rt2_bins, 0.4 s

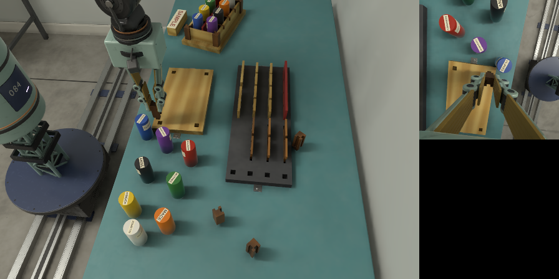R 683 -102 95, 0 -1 -100, -100 -2 0, 21. Camera 968 -684 775, -13 56 -82, 99 14 -5

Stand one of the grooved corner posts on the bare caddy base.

0 128 128 118 128 128 128 240
